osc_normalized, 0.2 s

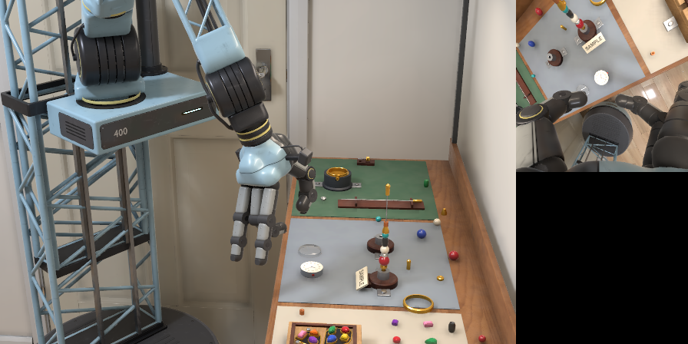R 682 -33 116, 21 29 -93, 12 -96 -27, 44, tips 0 -36 159, 30 125 157, 0 32 160, -30 125 157. Camera 1590 -971 765, -67 63 -39, 69 72 -2

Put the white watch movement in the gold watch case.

[0.020, 0.088, -0.061, -0.132, 0.091, 0.011, 0.42, 0.000, 0.004, -0.020, 0.000, 0.006, -0.013, 0.000, 0.019, 0.006, 0.000, 0.006, -0.013]
